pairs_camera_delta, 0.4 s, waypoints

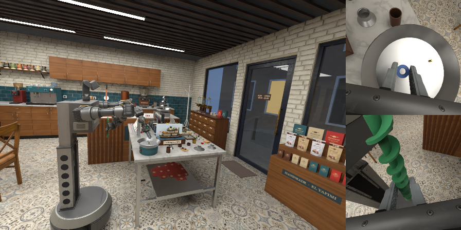R -698 151 1551, -73 45 52, 54 -10 84, 25. L -254 242 1595, 43 90 -1, -30 14 -94, 24. Base. Camera 678, 7 -98 -16

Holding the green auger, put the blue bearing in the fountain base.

R: position x=+0 y=+0 z=+1 grip=-5 | L: position x=+0 y=+18 z=-25 rotation rx=+0.0 ry=+0.1 rz=+0.1 grip=-3
